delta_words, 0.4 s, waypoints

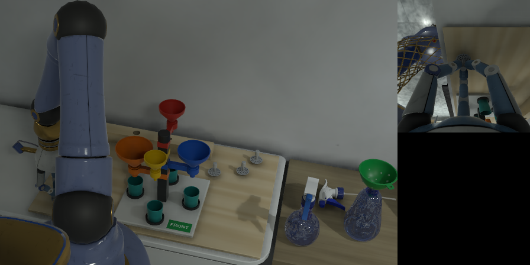R -304 1081 1118, 0 100 1, 68 0 74, 7, tips 0 -13 146, 10 5 146, -9 5 146. Base. Camera 1140, 3 62 78, 100 -5 0

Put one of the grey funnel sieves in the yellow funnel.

R right 60 up 60 near 10 tipnear 1 cw 1 close 7t500507496i490494494m511494494 B500500500
